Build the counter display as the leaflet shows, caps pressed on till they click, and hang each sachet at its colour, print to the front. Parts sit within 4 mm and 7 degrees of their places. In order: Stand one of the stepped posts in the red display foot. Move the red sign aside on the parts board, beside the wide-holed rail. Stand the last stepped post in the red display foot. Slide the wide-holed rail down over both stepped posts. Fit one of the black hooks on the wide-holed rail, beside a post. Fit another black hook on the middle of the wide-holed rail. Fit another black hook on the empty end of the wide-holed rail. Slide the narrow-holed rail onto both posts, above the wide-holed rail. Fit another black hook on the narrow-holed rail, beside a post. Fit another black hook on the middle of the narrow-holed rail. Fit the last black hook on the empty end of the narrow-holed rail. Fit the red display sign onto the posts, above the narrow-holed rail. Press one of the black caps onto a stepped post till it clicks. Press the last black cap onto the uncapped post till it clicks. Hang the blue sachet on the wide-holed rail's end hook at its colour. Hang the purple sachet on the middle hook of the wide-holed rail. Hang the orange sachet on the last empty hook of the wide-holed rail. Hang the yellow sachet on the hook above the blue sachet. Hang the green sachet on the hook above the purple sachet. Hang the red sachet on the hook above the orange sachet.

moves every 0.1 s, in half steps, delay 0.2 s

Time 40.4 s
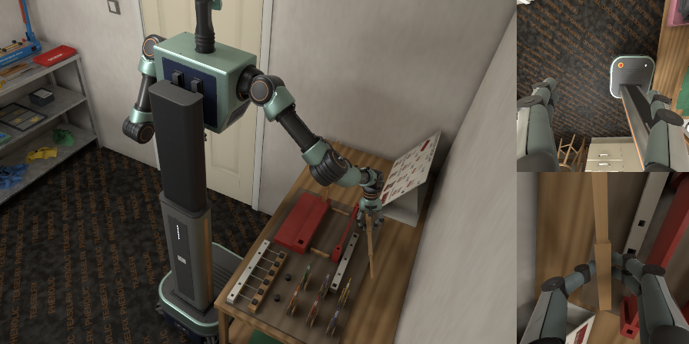C541 R631805519516596478403519514014t500485645i512516646m488516646e568705494 L438784644496600502580504441126t500575645i512426647m488426647e393735579

R499484487474476488500
R498482489473476486500
R496480490472476484500
R496476490472478484500
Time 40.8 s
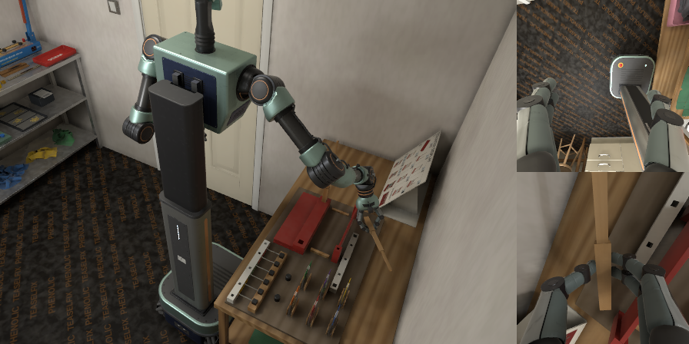C541 R631802516529589464404528492014t500485645i512516646m488516646e565706492 L438784644496600502580504441126t500575645i512426647m488426647e393735579

R495476491471478483500
R494474494471480480500
R489472497471482480500
R485470498470484478500
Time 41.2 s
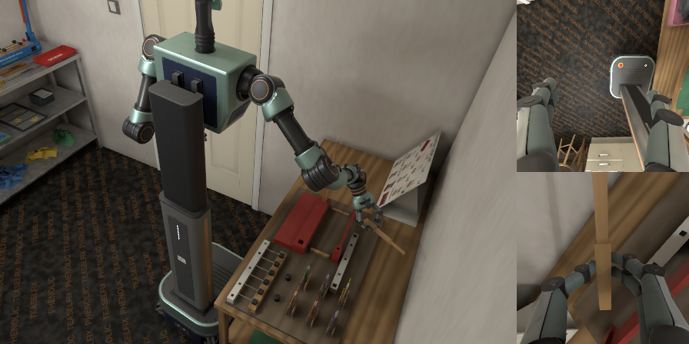C541 R631797514546576454411535470014t500485645i512516646m488516646e561709491 L438784644496600502580504441126t500575645i512426647m488426647e393735579

R479470496470484478500
R473470498469486479500
R467468499468488478500
R456468501469488477500
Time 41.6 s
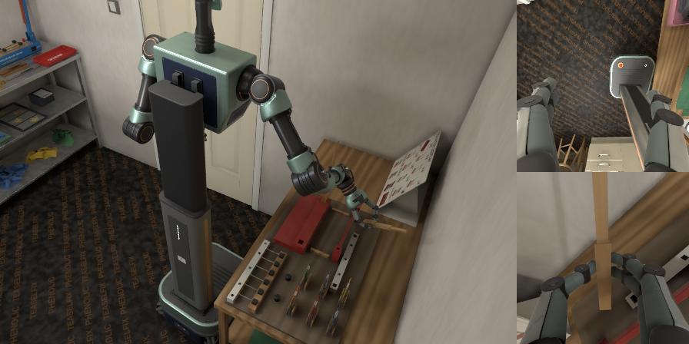C541 R629791513561557446421539452014t500485645i512516646m488516646e554715491 L438784644496600502580504441126t500575645i512426647m488426647e393736579

R447470502468490478500
R438474505467490480500t500520491i500483493
R428478509465490481500
R418484512465490484500
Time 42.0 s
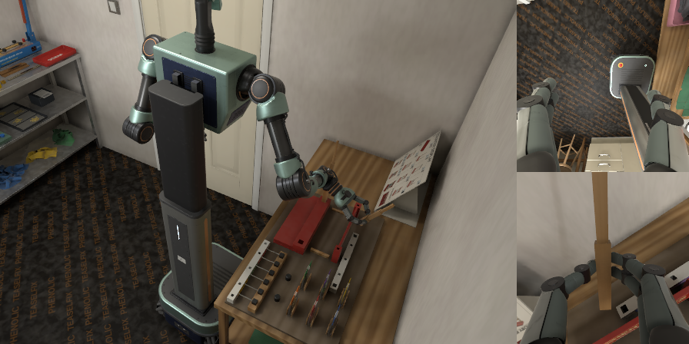C541 R620785513573534440431538438014t500485645i512516646m488516646e541722491 L438784644496600502580504441126t500575645i512426647m488426647e393735579

R413490518462488488500
R415496526463486492500
R415502533463484497500
R422508538466482502500
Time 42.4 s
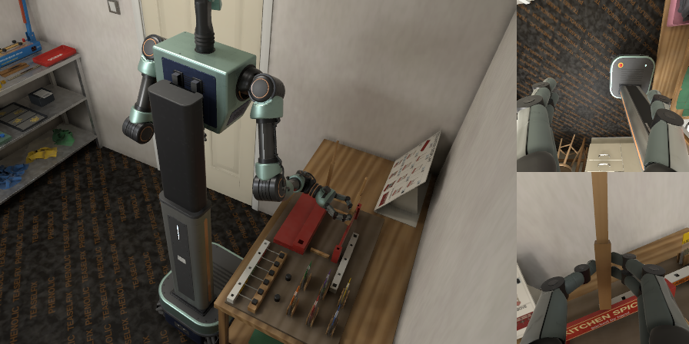C541 R603782517580512441440526424014t500485645i512516646m488516646e522730495 L438784644496600502580504441126t500575645i512426647m488426647e393736579

R434514538468482505500
R449516531475486506500
R467512523483490506500
R485506514
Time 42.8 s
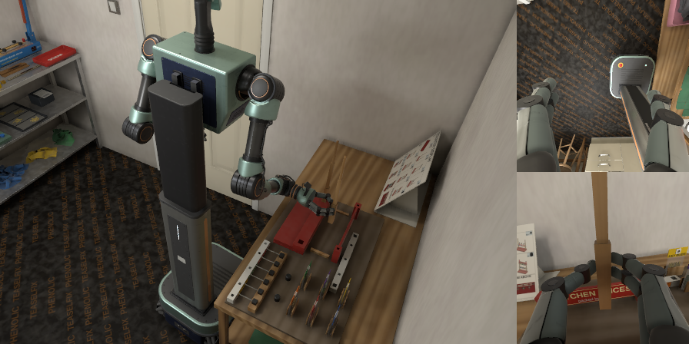C541 R588784524586501449449506414014t500485645i512516646m488516646e504733502 L438784644496600502580504441126t500575645i512426647m488426647e393735579

R496502505497496502500
R502498499500498500500
R501498497
hold
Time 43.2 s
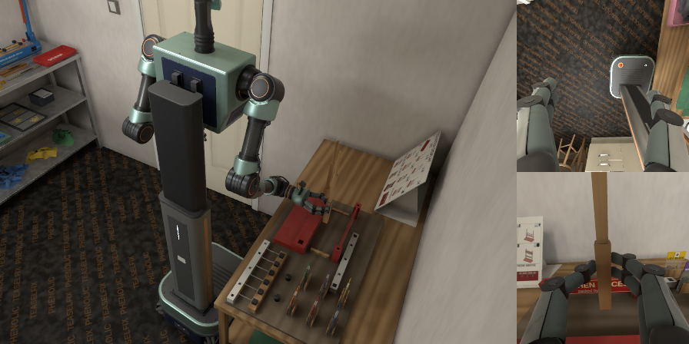C541 R585785527588500453453500412014t500485645i512516646m488516646e499734505 L438784644496600502580504441126t500575645i512426647m488426647e393735579

hold
R501500502
hold
hold
hold
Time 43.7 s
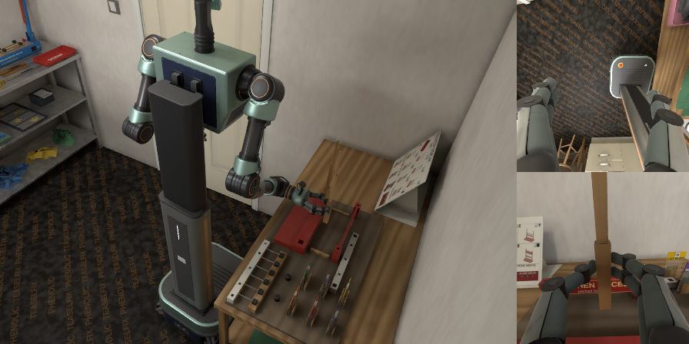C541 R585785527588500453453500412014t500485645i512516646m488516646e499734504 L438784644496600502580504441126t500575645i512426647m488426647e393735579

B499500500
B491503500
B477508500
R495498496 B462514500
B452517500
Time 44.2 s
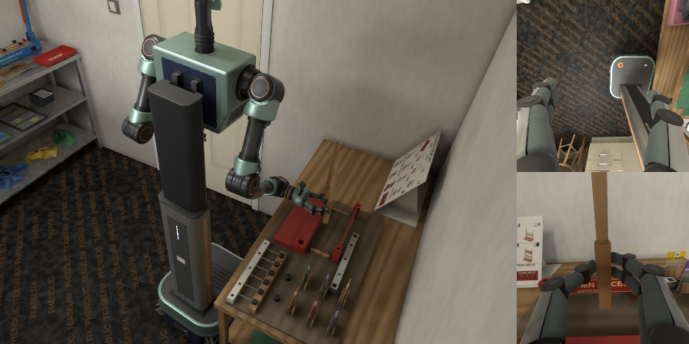C541 R584786526588500453453499412014t500485645i512516646m488516646e499734504 L437784643496600502580504441126t500575645i512426647m488426647e393735579

B447519500
B449518499
B460515499
B476509500
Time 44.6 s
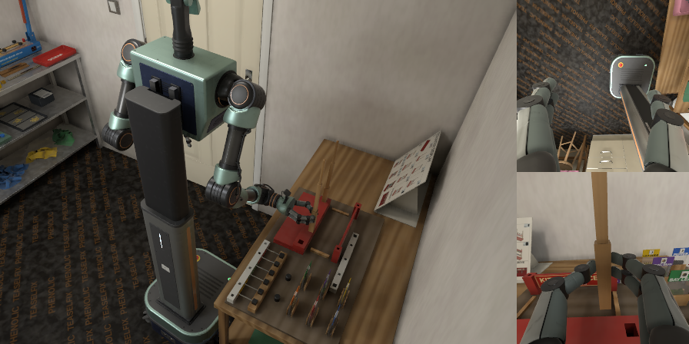C541 R566785512588500453453500412014t500485645i512516646m488516646e483733492 L418783629496600502580504441126t500575645i512426647m488426647e377735567

hold
hold
hold
hold
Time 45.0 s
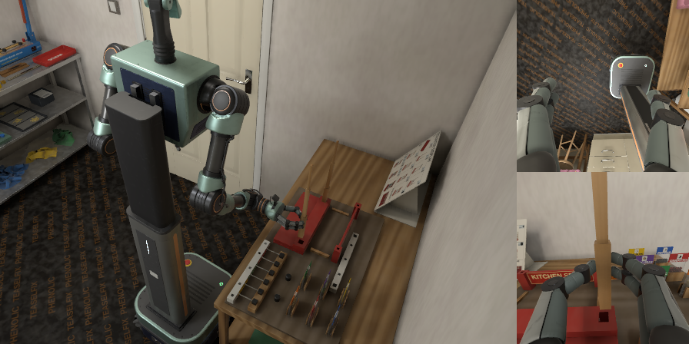C541 R558785507588500453453500412014t500485645i512516646m488516646e473734485 L410784624497600503580504441126t500575645i512426647m488426647e367736560

hold
hold
hold
hold
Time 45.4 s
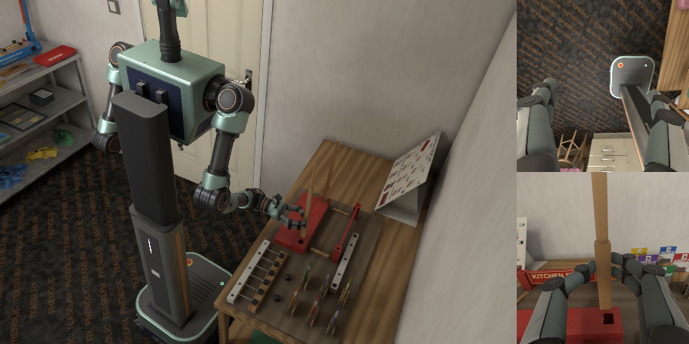C541 R559785508588500453453500412014t500485645i512516646m488516646e474734485 L412784625496600502580504441126t500575645i512426647m488426647e368736560

hold
hold
R503514501501502502500
R500526500499504503500
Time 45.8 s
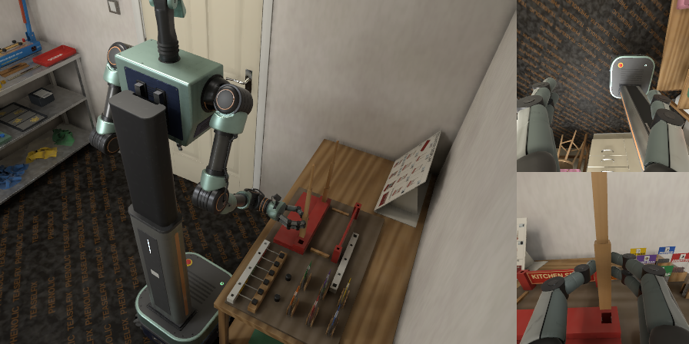C541 R559785507588500453453500412014t500485645i512516646m488516646e473734485 L412784625496600502580504441126t500575645i512426647m488426647e367735560

R500526500
R500520500
R500512500
R500506500
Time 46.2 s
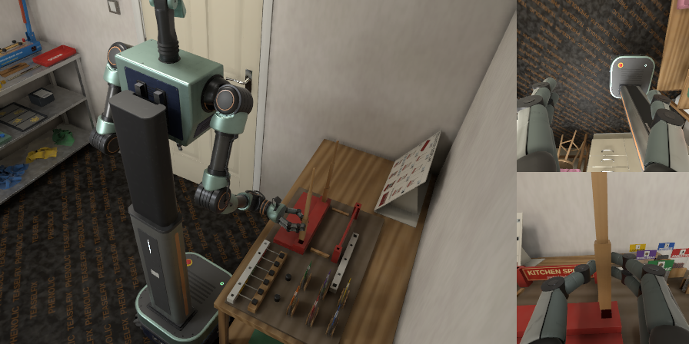C541 R559790507587501451451499413014t500485645i512516646m488516646e475735488 L412784625496600502580504441126t500575645i512426647m488426647e367735560

hold
hold
hold
R497506499500502500500
R497512499
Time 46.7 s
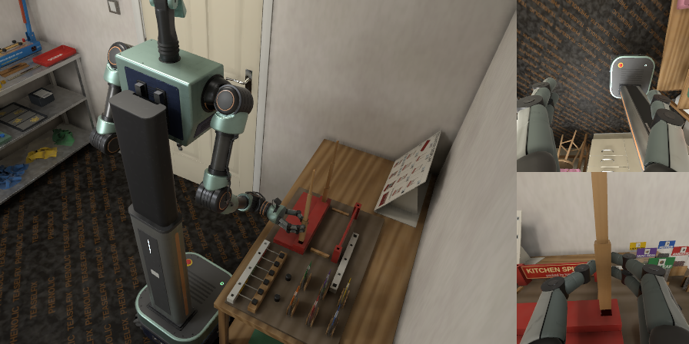C541 R559791507587501451451499413014t500485645i512516646m488516646e475736489 L412784625496600502580504441126t500575645i512426647m488426647e367735560

R497516499
R499514498
R500516500
R500518500
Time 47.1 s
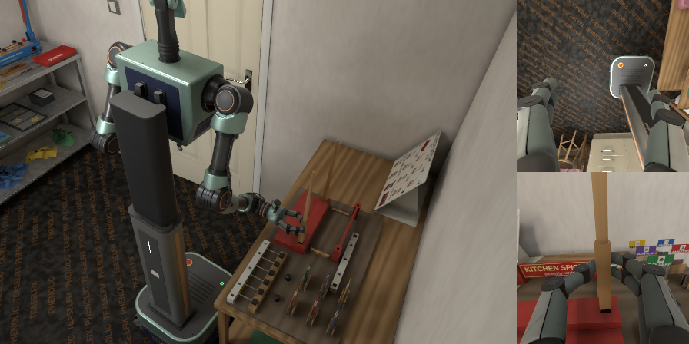C541 R559793507587501450450499413014t500485645i512516646m488516646e476737490 L412784625496600502580504441126t500575645i512426647m488426647e367735560

hold
hold
hold
hold
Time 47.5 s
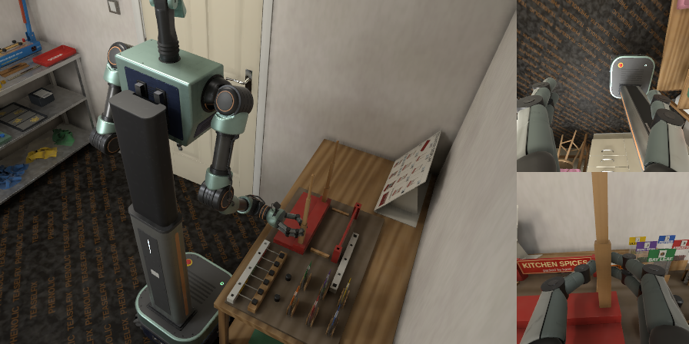C541 R559797507587501450451499413014t500485645i512516646m488516646e477738492 L412784625496600502580504441126t500575645i512426647m488426647e367735560

R500514500
R500526500
R500530500
R500526500t500519492m500482493
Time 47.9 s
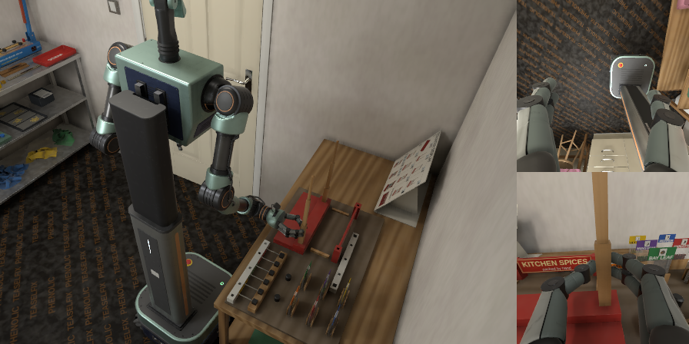C541 R559799507587501451451499413014t500485645i512516646m488516646e477738493 L412784625496600502580504441126t500575645i512426647m488426647e367735560

R498518501
R498508501
R500502500
hold
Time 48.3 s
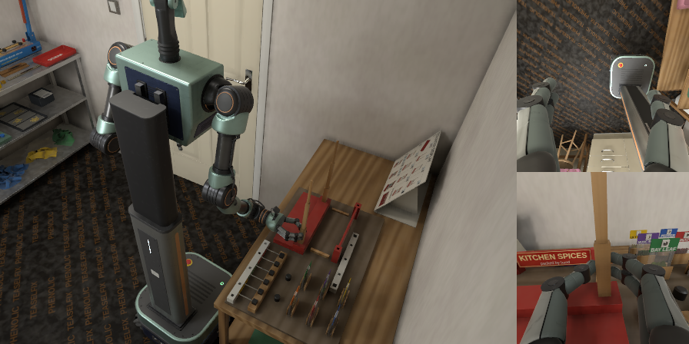C541 R559803507587501451451499413014t500485645i512516646m488516646e480740497 L412784625496600502580504441126t500575645i512426647m488426647e367735560

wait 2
R500500500t500510496i500491497m500491497
R500502500t500499500i500499500m500499500
Rt500498500i500501500m500501500
Rt500497500i500503500m500503500
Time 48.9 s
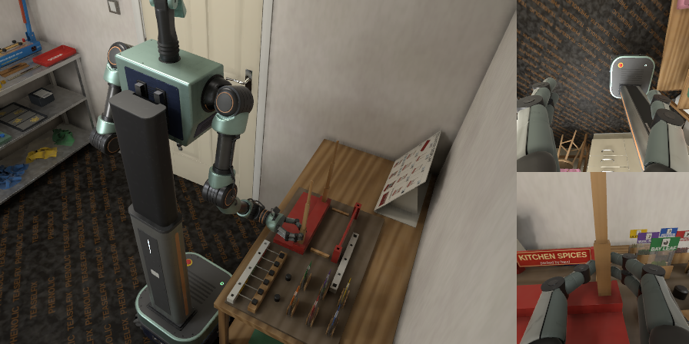C541 R559804507587501450450499413014t500485645i512516646m488516646e480740497 L412784625496600502580504441126t500575645i512426647m488426647e367735560

Rt500497500i500504500m500504500
Rt500494500i500506500m500506500
Ri500504500
Rm500503500
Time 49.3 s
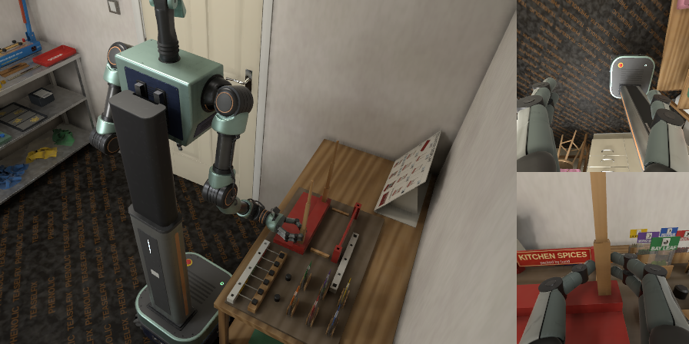C541 R559804507587501451451499413021t500481646i512519647m488519647e480740498 L412784625496600502580504441126t500575645i512426647m488426647e367735560

R496498500t500497500i500503500m500503500
R478498511t500494500i500506500m500506500
R459496521502500499500t500494500i500506500
R446496526
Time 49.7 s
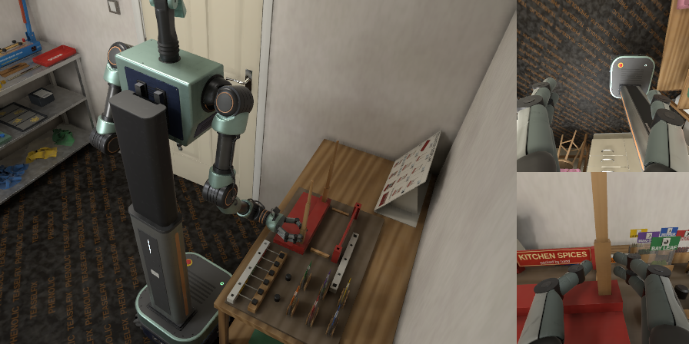C541 R559804507587501450450499413030t500476646i512523647m488523647e480740498 L412784625496600502580504441126t500575645i512426647m488426647e367735560

R440494518506500499500
R450486479522502494500
R460478435539502488500
R484474413551500483500
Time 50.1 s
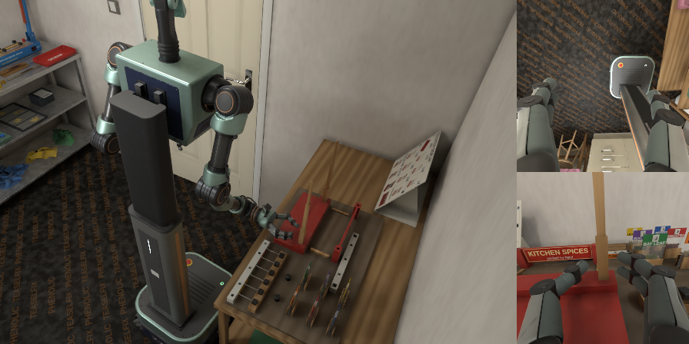C541 R549803512587502450450501413041t500470646i512528647m488529647e473739500 L412784625496600502580504441126t500575645i512426647m488426647e367735560

R504476415555500483500
R523478430556498484500
R535478439559496485500
R545482454558496488500
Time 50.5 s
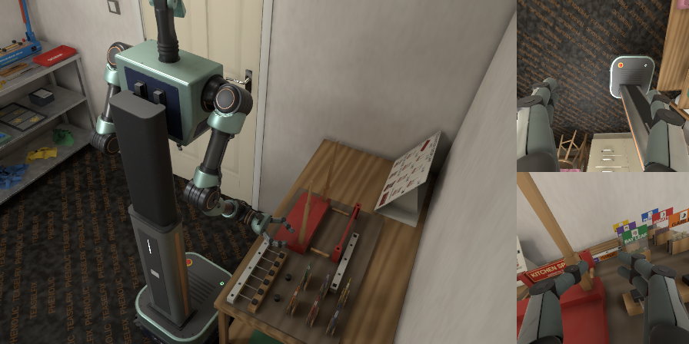C541 R544799497587509451451534419042t500470646i512529647m488529647e466731485 L411784625497600502580504441126t500575645i512426647m488426647e367736560

R552484463559496490500
R557488474557494493500
R561490481556494496500
R568492489558496499500
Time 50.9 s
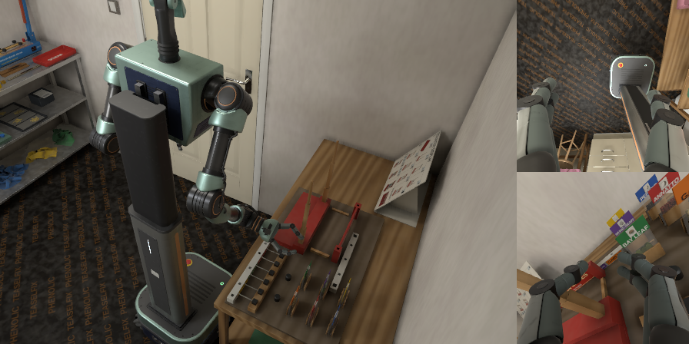C541 R553795487590520460458568440042t500470646i512529647m488529647e472722469 L412784625496600502580504441126t500575645i512426647m488426647e367735560

R572494496560496503500
R573496500559498508500
R575498501558502511500
R574502499556508515500
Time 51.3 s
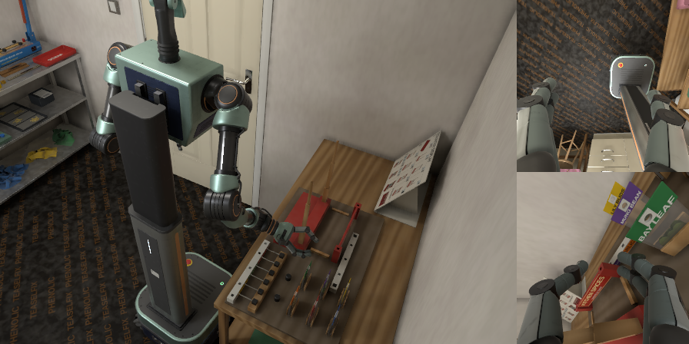C541 R567794484591533475461587472042t500470646i512529647m488529647e487713457 L412784625496600502580504441126t500575645i512426647m488426647e367735560

R572504496554514519500
R571504489550522521500
R571502482545530519500
R564502475541538517500
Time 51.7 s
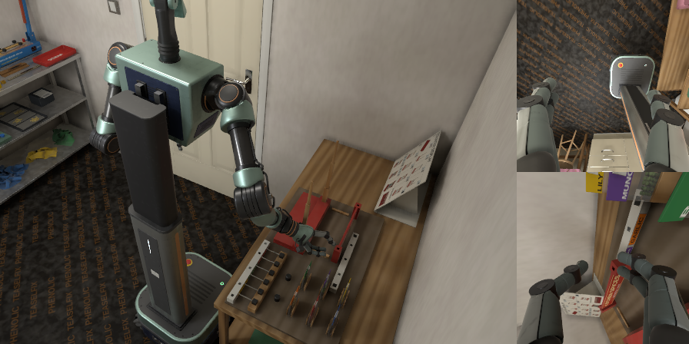C541 R582795484586550488451587510042t500470646i512529647m488529647e510701452 L412784625496600502580504441126t500575645i512426647m488426647e367735560

R559500471537542515500
R552498466533546512500
R545496463530550507500
R539494464530552503500
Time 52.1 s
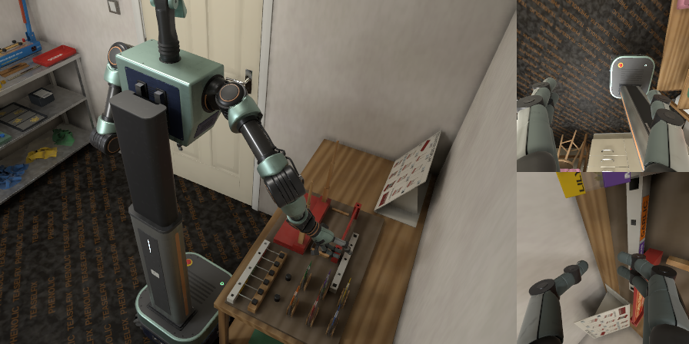C541 R596797479575564485449571548042t500470646i512529647m488529647e530689456 L412784625496600502580504441126t500575645i512426647m488426647e367735560

R532494468529552501500
R527496472528552499500
R524496474527552498500
R519498477526552496500
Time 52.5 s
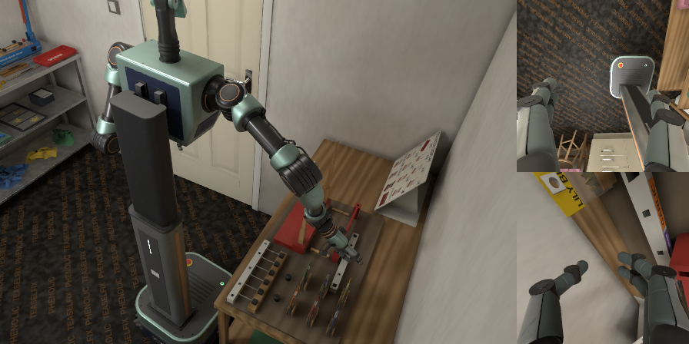C541 R605796471566571475470556577042t500470646i512529647m488529647e540684461 L412784625496600502580504441126t500575645i512426647m488426647e367735560

R515498479527552495500
R511500484528552492500
R509500488526550493500
R505504490529552494500
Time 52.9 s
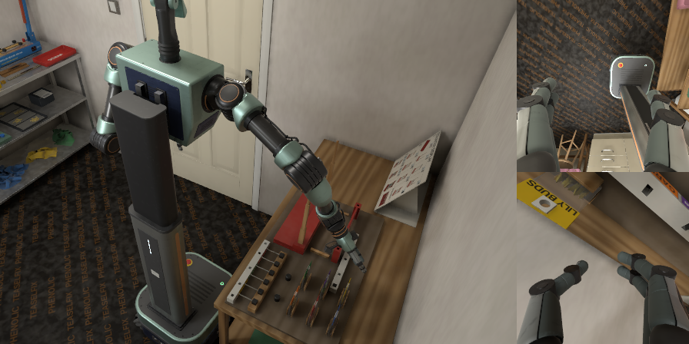C541 R609797466556576466504539592042t500470646i512529647m488529647e544683464 L412784625496600502580504441126t500575645i512426647m488426647e367735560

R506504494528552492500
R501506497526550493500
R498506501527550495500
R498508504529552494500
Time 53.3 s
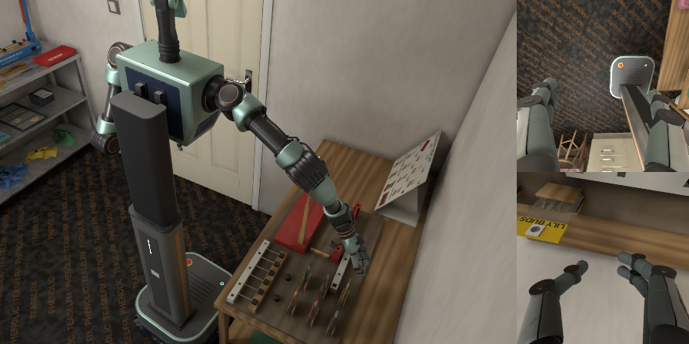C541 R611798463547580463540519590042t500470646i512529647m488529647e544685465 L412784625496600502580504441126t500575645i512426647m488426647e367735560

R497508507529552494500
R494510509527550495500
R493510511528552497500
R492512514527552498500
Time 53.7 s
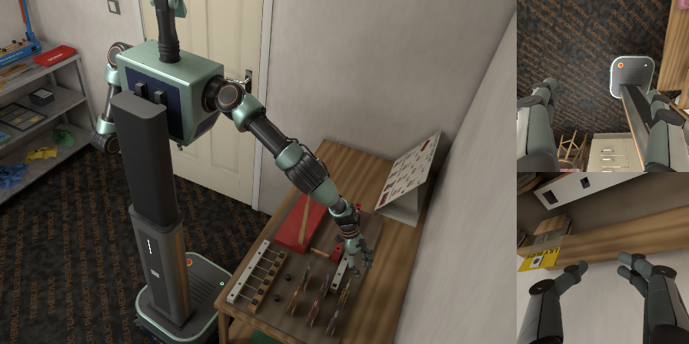C541 R611800464536586464570500571042t500470646i512529647m488529647e544687466 L412784625496600502580504441126t500575645i512426647m488426647e367735560

R492510517527552498500
R489510521528550499500
R488510522529552501500
R485510526527552502500
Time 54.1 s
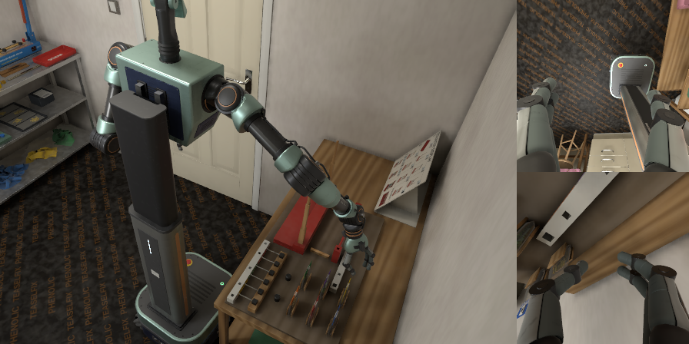C541 R609803467526592470591487539042t500470646i512529647m488529647e544690467 L412784625496600502580504441126t500575645i512426647m488426647e367735560

R484508524525548503500
R489504516515530502500
hold
hold
